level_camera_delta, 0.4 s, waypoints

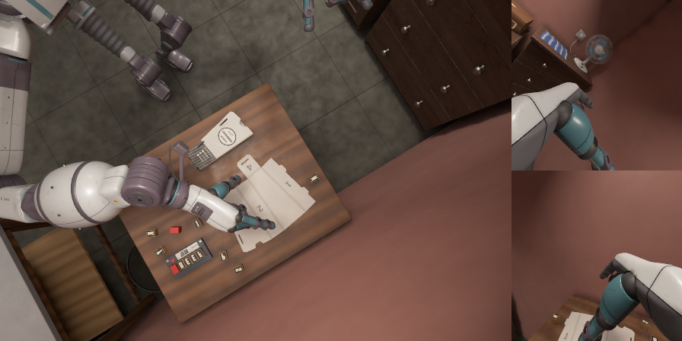R -12 795 -17, 62 77 13, 57 -33 -75, 85, tips 21 -14 152, 22 129 153, 8 54 93. L 176 687 393, 38 12 -92, -91 -11 -40, 85, tips 21 14 152, 22 -129 153, 8 -54 93. Base. Camera 1002, 0 100 8, 100 0 0

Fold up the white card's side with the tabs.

R509540553531501521501t500500500i501500500m500499500 L500500500500500500501t500500500i501500500m500500500 B500500500
